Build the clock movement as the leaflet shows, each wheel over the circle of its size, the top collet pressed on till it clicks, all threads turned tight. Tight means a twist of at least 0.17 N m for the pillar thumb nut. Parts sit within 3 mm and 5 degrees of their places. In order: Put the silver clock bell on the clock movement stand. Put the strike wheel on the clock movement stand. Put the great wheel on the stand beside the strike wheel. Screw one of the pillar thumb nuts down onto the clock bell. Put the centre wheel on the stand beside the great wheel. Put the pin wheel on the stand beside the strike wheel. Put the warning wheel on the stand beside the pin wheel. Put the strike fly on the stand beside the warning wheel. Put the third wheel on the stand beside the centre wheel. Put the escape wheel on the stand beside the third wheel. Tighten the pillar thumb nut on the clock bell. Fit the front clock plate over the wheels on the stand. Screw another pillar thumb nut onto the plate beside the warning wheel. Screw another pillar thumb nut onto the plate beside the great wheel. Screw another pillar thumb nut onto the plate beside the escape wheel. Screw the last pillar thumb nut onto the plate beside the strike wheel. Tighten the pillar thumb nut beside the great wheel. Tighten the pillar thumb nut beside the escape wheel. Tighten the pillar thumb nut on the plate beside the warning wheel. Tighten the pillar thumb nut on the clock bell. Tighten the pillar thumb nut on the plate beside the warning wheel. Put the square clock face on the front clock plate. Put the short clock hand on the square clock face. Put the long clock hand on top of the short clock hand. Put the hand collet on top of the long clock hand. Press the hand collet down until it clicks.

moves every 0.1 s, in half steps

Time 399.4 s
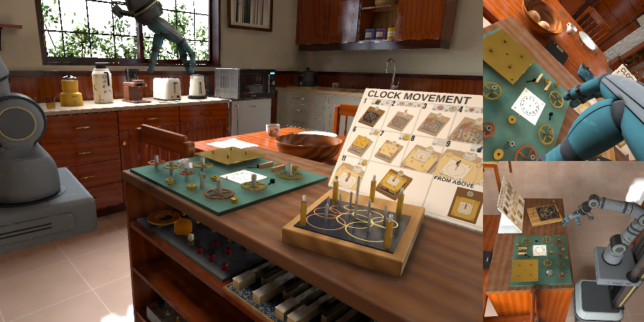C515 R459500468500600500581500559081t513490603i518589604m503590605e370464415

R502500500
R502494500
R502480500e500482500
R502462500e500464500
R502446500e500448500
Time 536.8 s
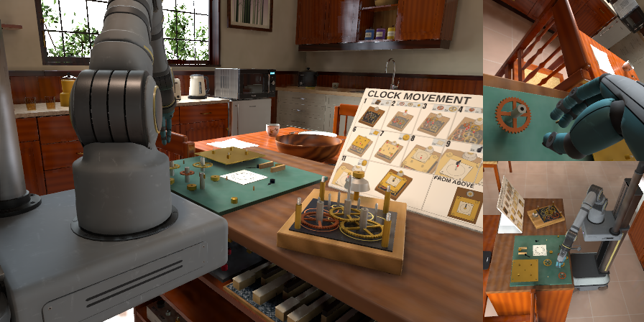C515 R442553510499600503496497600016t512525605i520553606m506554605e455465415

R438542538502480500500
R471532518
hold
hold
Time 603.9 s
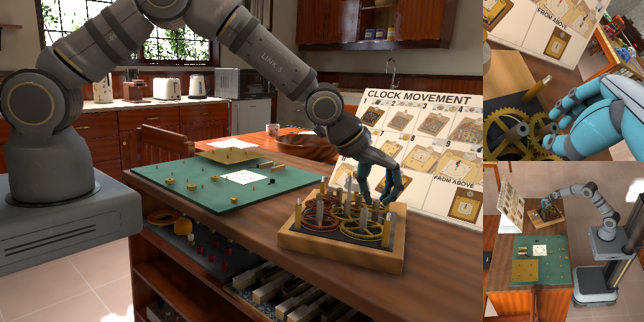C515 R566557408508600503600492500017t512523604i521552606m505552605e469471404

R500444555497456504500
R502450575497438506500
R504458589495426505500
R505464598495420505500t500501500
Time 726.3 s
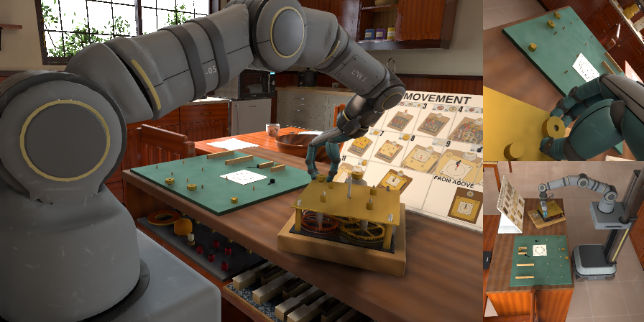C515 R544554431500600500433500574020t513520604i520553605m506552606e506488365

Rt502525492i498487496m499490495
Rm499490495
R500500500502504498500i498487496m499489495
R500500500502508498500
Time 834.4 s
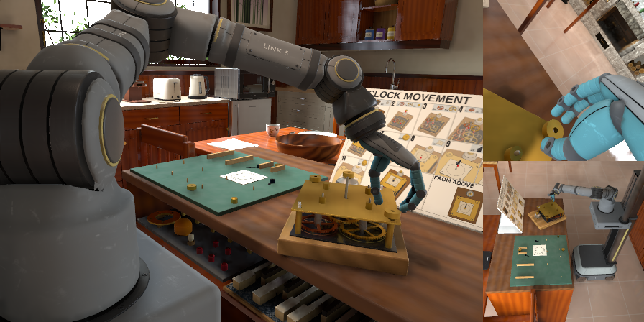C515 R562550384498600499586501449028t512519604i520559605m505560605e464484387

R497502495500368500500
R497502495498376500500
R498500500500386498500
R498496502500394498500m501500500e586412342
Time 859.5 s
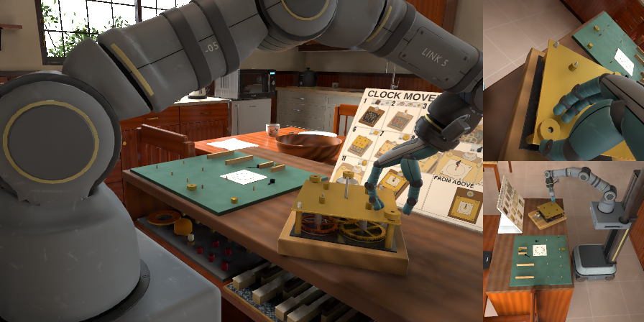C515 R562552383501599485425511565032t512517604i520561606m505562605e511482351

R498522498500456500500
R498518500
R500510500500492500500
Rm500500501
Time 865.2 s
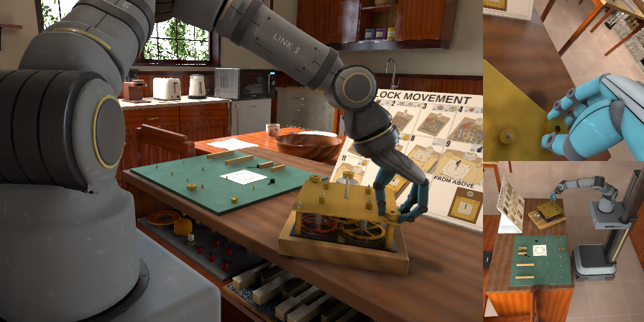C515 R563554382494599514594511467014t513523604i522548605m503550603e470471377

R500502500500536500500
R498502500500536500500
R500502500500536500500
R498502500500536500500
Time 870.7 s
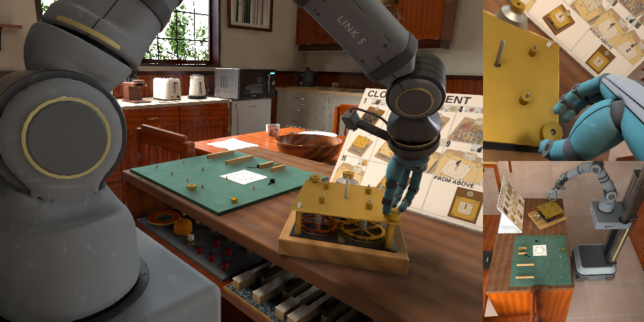C515 R563551383482598505565508575031t513517604i520561605m505561605e490459349

R504494503525350506500e605578484
R500498502513350506500
R496502501505350505500
R494504499501350504500
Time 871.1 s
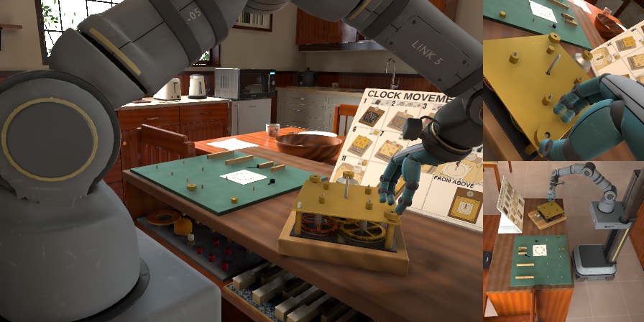C515 R563550384479598496489502599031t513517604i520561605m505561605e506472348

R494504497500354502500
R494506497500368502500
R496510497500388500500
R496516497500422500500
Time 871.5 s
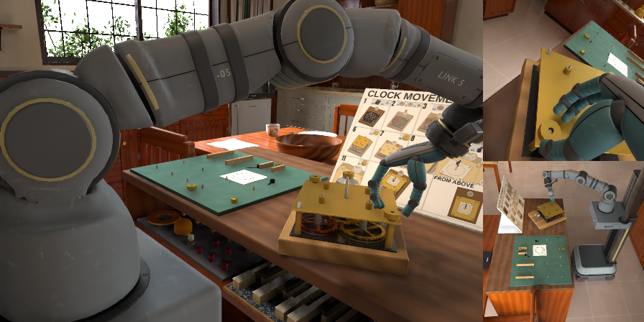C515 R562552383486597483427502568031t513517604i520561605m505561605e516492351

R498522498500452500500
R498518500
hold
hold
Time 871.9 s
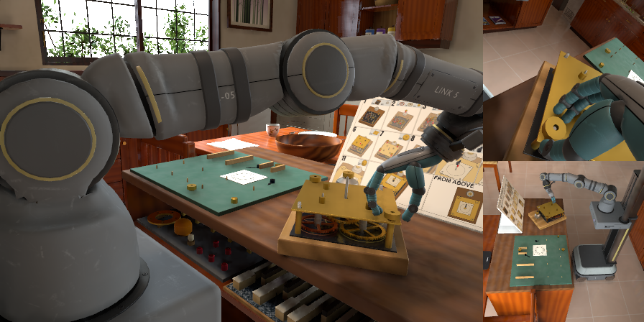C515 R562554383489598481417501556031t513517604i520561605m505560604e518500353

Rm500501501
hold
Rm500502502
R502504498502500498500t500504500i500496500m500497501
R502504498507500495500
R501504496514500490500t500504500m500497501
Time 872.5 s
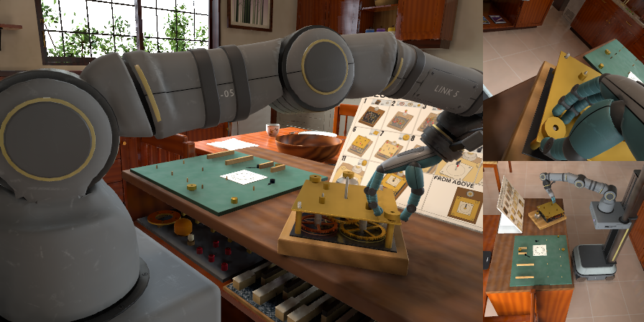C515 R562554383490598483417501555026t513520604i520558605m505559604e518500353

R501504496522502485500t500499500i500496500m500496501
R501504496527502483500
R501504496524502485500i500496500m500496500
R501504496518502488500i500496500m500496500e483456494
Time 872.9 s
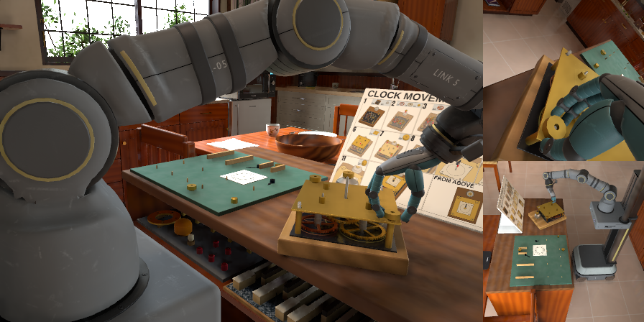C515 R562554383497600496417500555023t513519604i520554605m506555605e515488351

Ri500496500m500496500
R502502498505502495500i499500500m500501500
Rt501510498i499497499m499497499
Rt502522494i498491497m499492496
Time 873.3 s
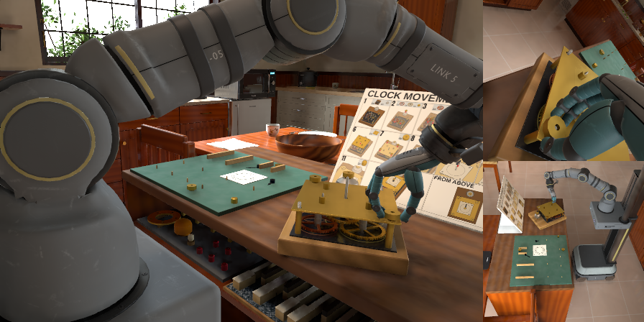C515 R562554382500600500417500556022t513520604i520554605m505554605e514485351

Rt503532488i498485495m499486494
Rt503529488i498484494
R500502500t503529487i497483493m500486494
Rt503529487
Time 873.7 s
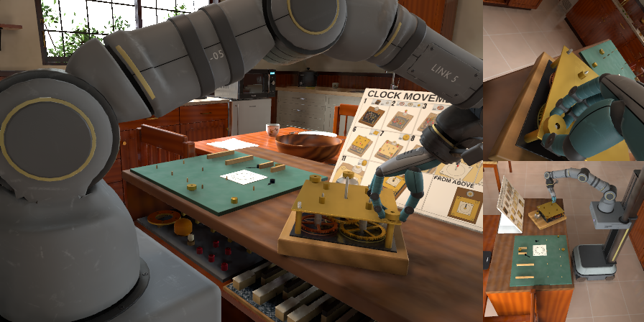C515 R562554382500600500417500556016t514524604i520552605m505552604e514485351

Rt502529487
R500502500500502500500
R502502500500508500500
R502502500500514500500
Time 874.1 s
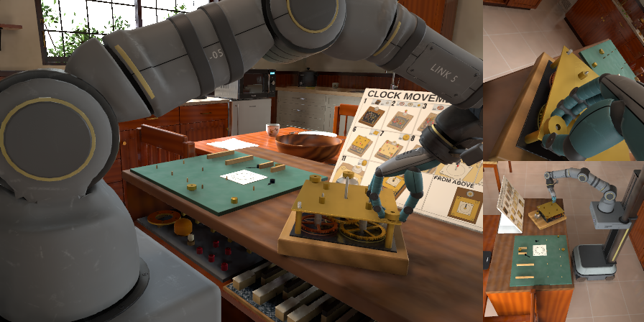C515 R562554382500600500418500557016t513523604i519552605m506552604e514485351

R502502500500522500500
R502502500500528500500
R502502500500530500500
R502502500500532500500
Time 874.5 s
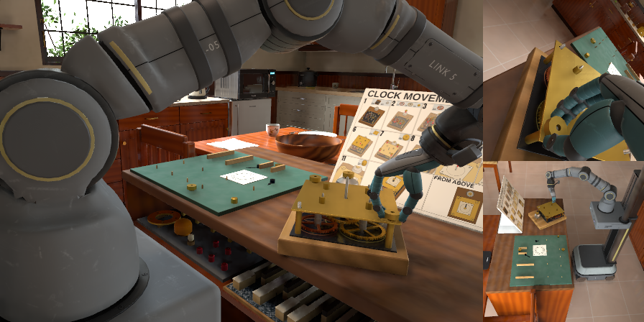C515 R562554382500600500426500567016t512523604i519552605m507552604e513482350

R502502500500532500500
R502502500500534500500
R504502501500534500500
R504502501500534500500
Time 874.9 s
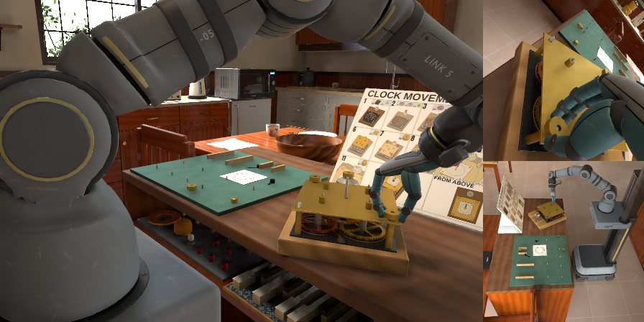C515 R562554382500600500436500577016t511523604i519552604m507553604e511478348

R504502501498534500500t506530487i498485495m498485493
R504502501498532500500
R502502500500530500500
R502502500500526500500
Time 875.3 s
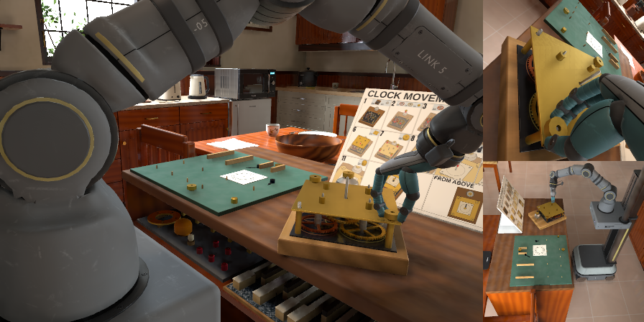C515 R562554382500600500451500587016t510523604i519551605m506553605e509475348

hold
Rt508530487i498485494
hold
hold
R502502500500504500500
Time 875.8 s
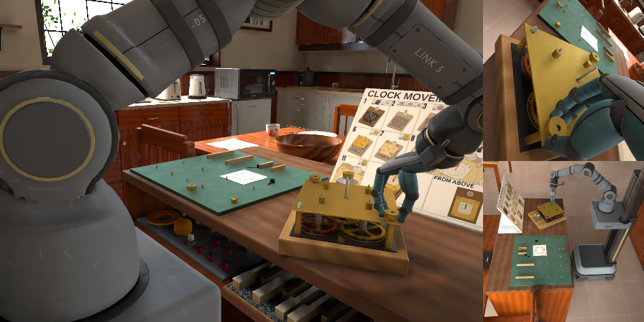C515 R562554382500600500455500589016t510523604i520551605m506552604e508474347

Rt509530487
R502502500500506500500
R502502500500512500500
R502502500500520500500
R502502500500526500500
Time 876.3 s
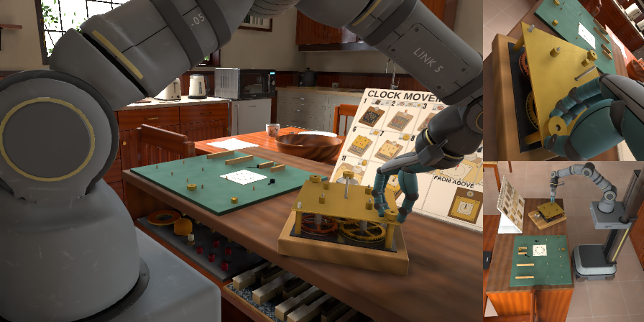C515 R562554382499600500459500591016t511523604i520551605m506552604e507473347

R502502500498530500500
R502502500498532500500t510531486
R502502500498530500500
R502502500500524500500
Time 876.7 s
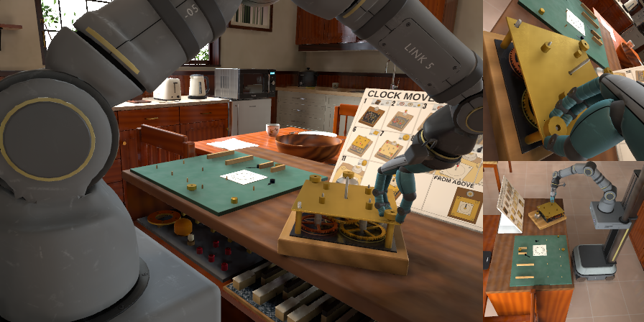C515 R562554382500600499472500596016t511523604i520551605m506552604e505470346

R502502500500518500500
R502502500500514500500
R500502500500514500500
R500502500500514500500
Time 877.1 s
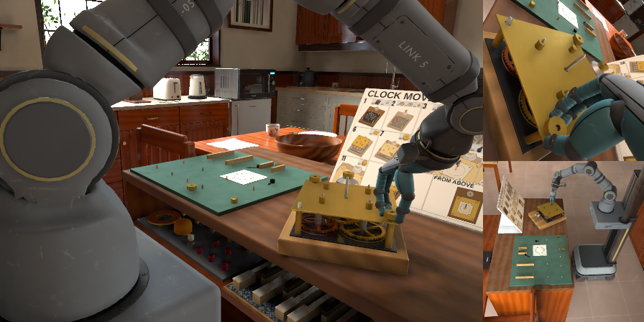C515 R562554382499600500479500598016t511523604i520551605m506552604e504469346

R502502500500514500500
R502502500500514500500
R500500500500498500500
hold
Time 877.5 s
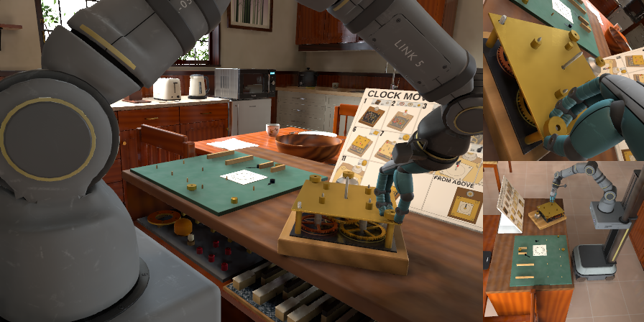C515 R562554382499600500484500599016t511523604i520551605m506552604e503468346

Rt511531486
hold
hold
R500500500500508500500
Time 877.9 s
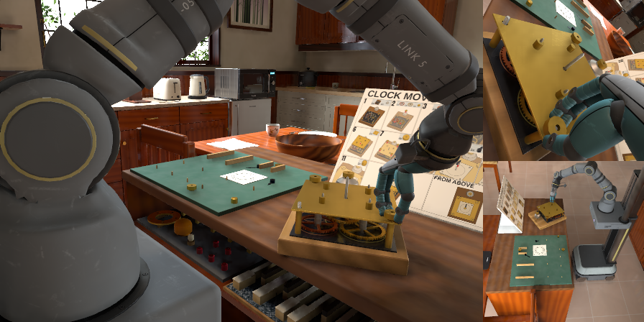C515 R562554382499600500481500598016t512523604i520551605m506552604e504468346

R500500500500512500500
R500500500500518500500
R500500500500522500500
R500500500500522500500
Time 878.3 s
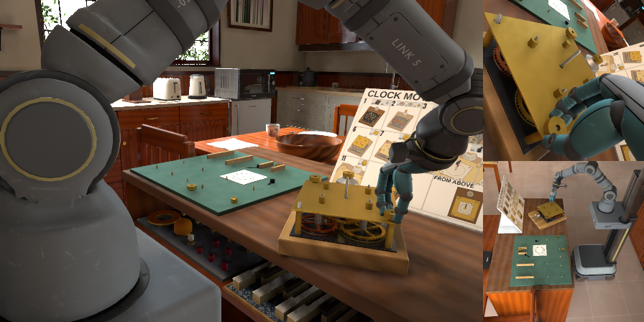C515 R562554382499600500490500600016t512523604i520551605m506552604e503467346

R500500500500520500500
R500500500500514500500
hold
hold
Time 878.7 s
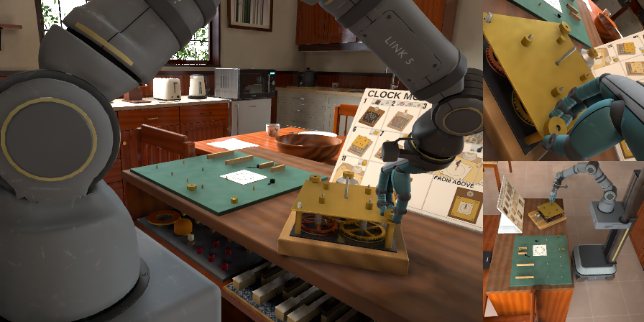C515 R562554382499600500497500600016t512523604i520551605m506552604e501466345

hold
R500500500500506500500
R500500500500510500500t511531485m498485492
R500500500500512500500
R500500500500512500500
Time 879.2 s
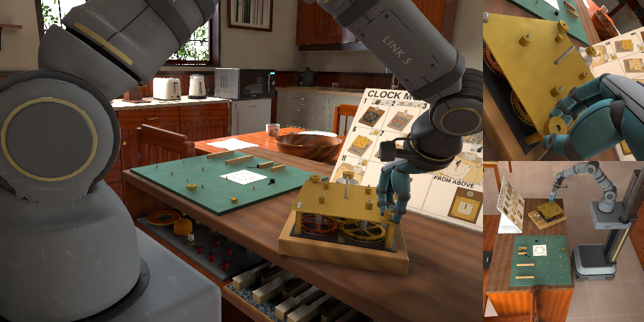C515 R562554382499600500500500600016t512523604i520551605m505552604e501465345

R500500500500510500500
hold
hold
hold
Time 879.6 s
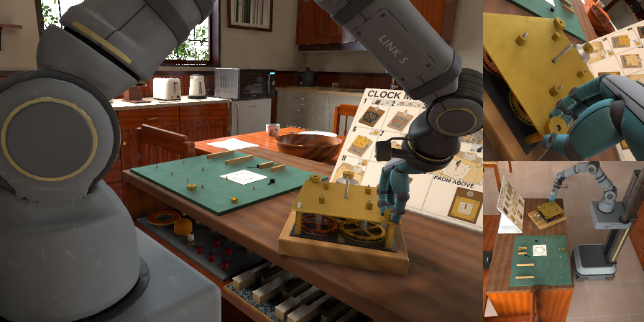C515 R562554382499600500504500600015t512524604i520551605m505552604e500464345

R502500502500506500500
R502500502500510500500
R502500502500512500500
R502500502500514500500
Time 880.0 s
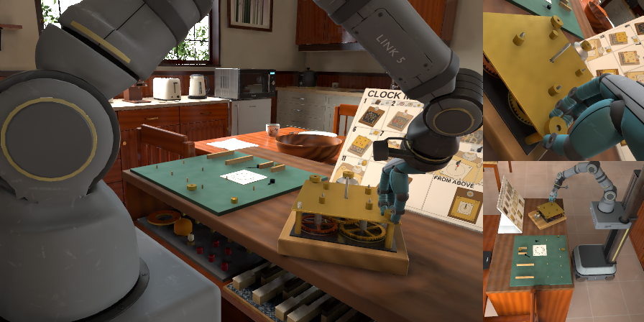C515 R562554382499600500507500600016t512523604i520551605m505552604e500464345

hold
Rt512531485i497484493m499486493
hold
hold
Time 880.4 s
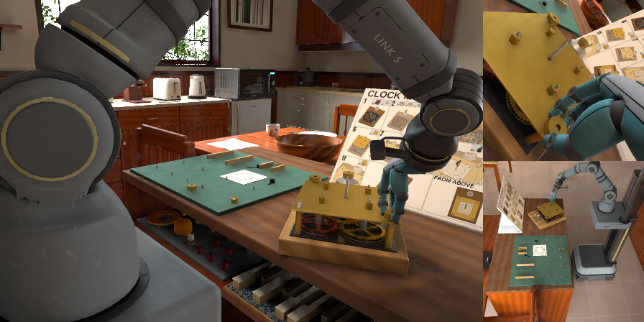C515 R562554382499600500511500599015t512523604i522551605m503550604e499464345

R500500502498506500500m501489495
R500500502498510500500
R500500502500512500500
R500500502500514500500
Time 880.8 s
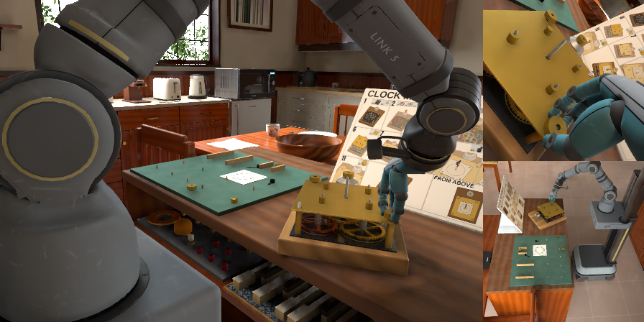C515 R562554382499600500515500599015t512524604i522550605m505551604e498463345

Ri495484493m500487494
hold
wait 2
Rt507517495i497491497m499493497
Rt499500500i500499500m499500500
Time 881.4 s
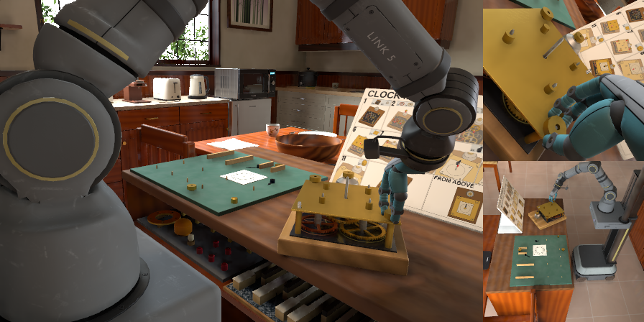C515 R562554382499600500518500598015t512523604i522551605m505551604e498463345

Rt500499500i500501500m500501500
Rt501499500i500502500m501502500
Rt502499500i500503500m501502500
Rt502498500i500503500m500503500
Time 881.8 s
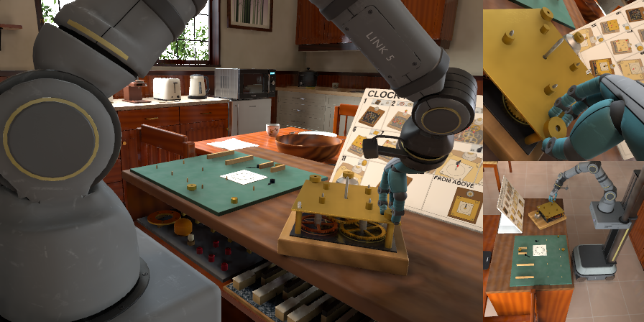C515 R562554382499600500519500598021t511520604i523553605m505554605e498462345

Rt502493500i501511500m500510500
Rt502493500i498513500
Rt501496500i498512500m500506501
Rt500500501i496508500
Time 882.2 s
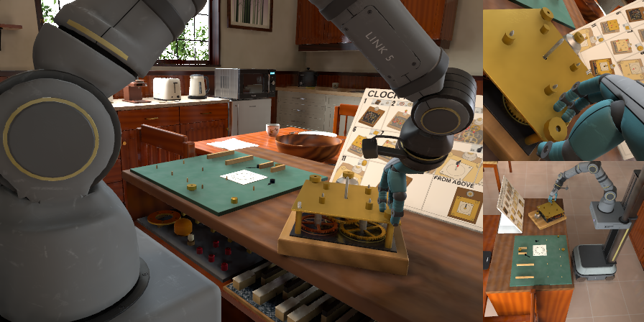C515 R562554383499600500519500598037t513514604i521565605m505562605e498462345

R500488500t500502500i498501500
R500470500i499497500m500501500
R488444511t500501500
R470420528
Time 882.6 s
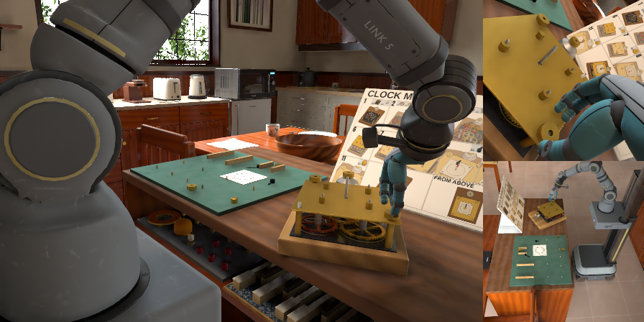C515 R561549383499600500519500598035t513516604i520564605m505563605e496461345

R442422553500498500500i500498500
R412450579
R389484600
R378506610500496500500
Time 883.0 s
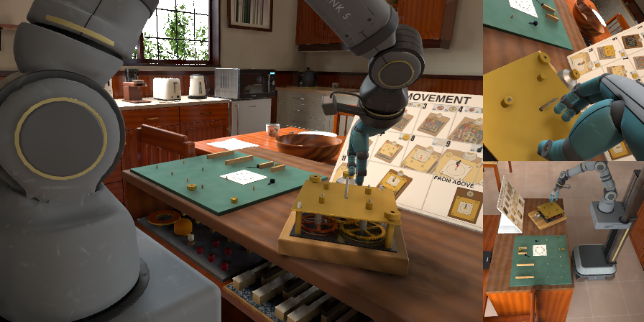C515 R548542396500600500518500598034t513516605i520562605m505563605e486455344

R373516614
R373518614
R373518614500498500500
R373518614500496500500
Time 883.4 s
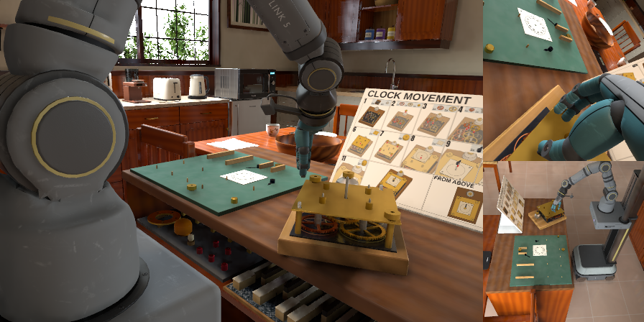C515 R528545414500600500516500599034t513516605i520562605m505563605e478452346

R373518614
R373518614
R373518614500498500500e467512552
R373518616e462518559
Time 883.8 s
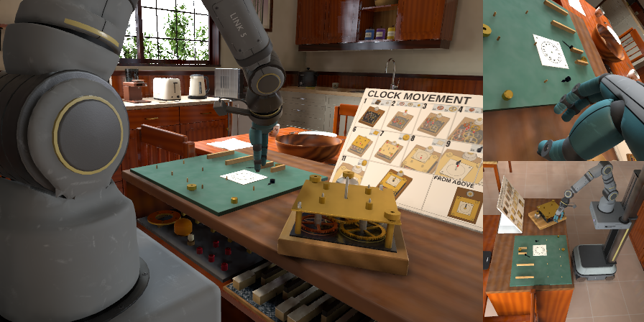C515 R508548432500600499515501599034t513516605i520562605m505563605e474453352

R373518616500496500500e454522566
R375518614e448530570
R375518614502496500500e438536572
R373518614
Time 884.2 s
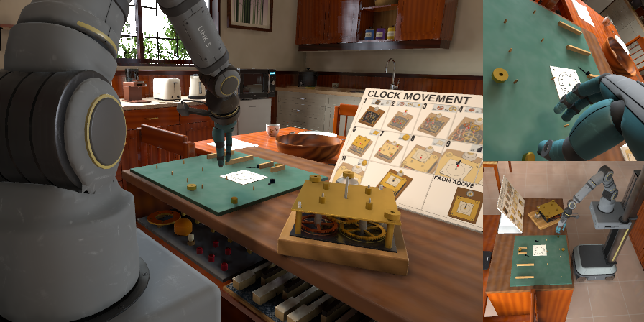C515 R488551450500600499513501599034t513516605i520562605m505563605e466457363

R380528609502496500500
R392548596
R419564572
R450572542
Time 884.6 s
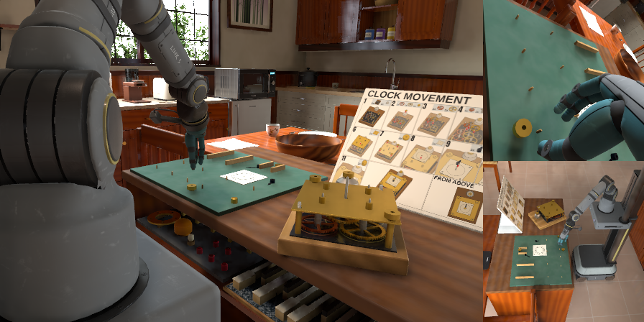C515 R472558465500600499512501599034t513516605i520562605m505563605e456466375

R479558517
R495536503
R500516500
hold
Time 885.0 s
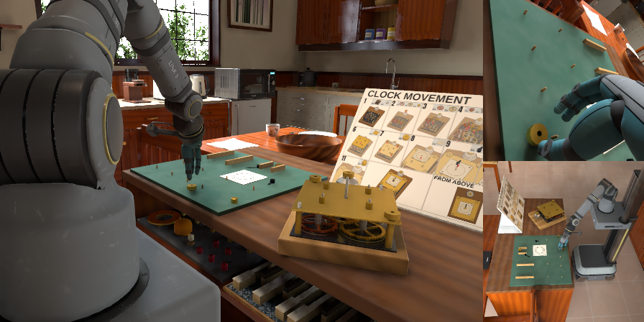C515 R470564466500600500512500599034t513516605i520562605m505563605e456471378

hold
hold
R502510500t500497500i500503500m500503500
R504522501
R504532501
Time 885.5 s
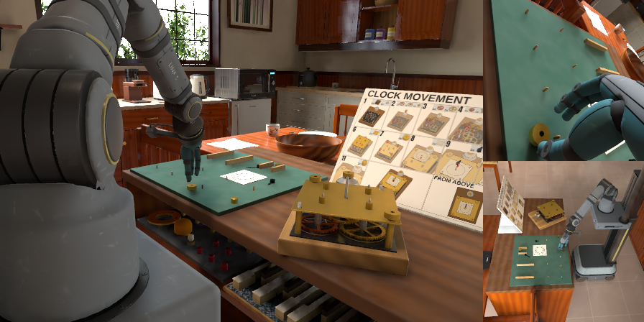C515 R470566466500600500511500599038t513514605i520564605m505565605e456471379

R504536499
R502534498
R502530498
R502520498
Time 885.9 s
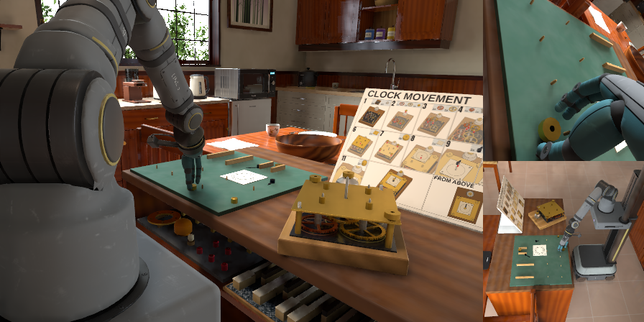C515 R470571466500600500512500599040t513513605i520565605m505566605e458474381

hold
hold
hold
hold
Rt500506500i500495500m500495500
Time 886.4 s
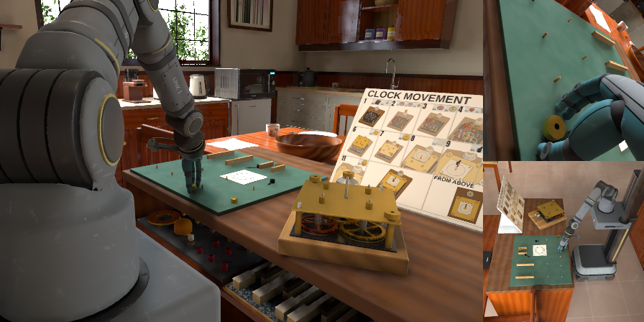C515 R470573466500600500512500599040t513513605i520565605m505566605e459475382

hold
Rm500495500
Rt500505500i500496500m500495500
Rt500504500i500496500m500495500
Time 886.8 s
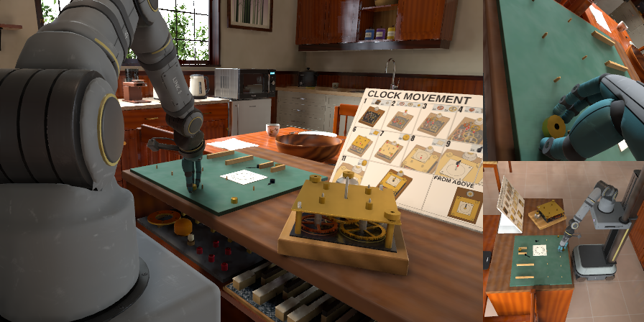C515 R470573466500600500512500599027t513520605i520559605m505559605e459475382

Rt500504500m500495500
Rt500505500i500496500m500495500
Rt500505500i500496500m500495500
Rt500502500m500495500
